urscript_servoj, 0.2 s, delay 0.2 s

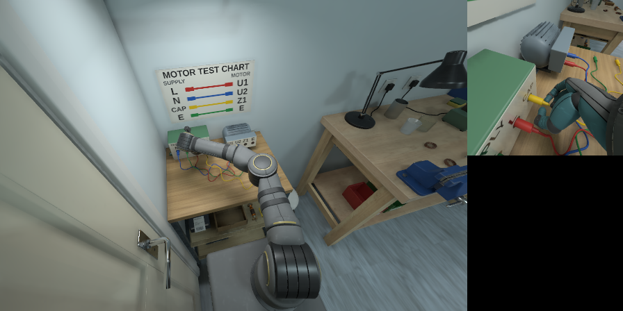R joints 15 87 83 67 61 -89 -18, 644 133 57, 55 24 -80, -3 -95 -31, 3, tips 15 29 90, 15 53 91, 6 37 62. Torso joints 572. Base. Head -14 48. Camera 12 139 693, 65 -17 -74, -25 -97 0
servoj([0.2561, 1.5154, 1.4571, 1.1764, 1.0654, -1.5485, -0.3152])
rq_move(244)
set_thumb([0.015, 0.029, 0.090])
set_index([0.015, 0.053, 0.091])
set_middle([0.006, 0.037, 0.062])
set_torso([0.572])
set_base([0.000, 0.000, 0.0000])
set_head([-0.2519, 0.8313])

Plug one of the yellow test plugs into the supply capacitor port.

servoj([0.2696, 1.5185, 1.4519, 1.1709, 1.0585, -1.5253, -0.3318])
rq_move(239)
set_thumb([0.015, 0.025, 0.090])
set_index([0.015, 0.048, 0.092])
set_middle([0.005, 0.037, 0.063])
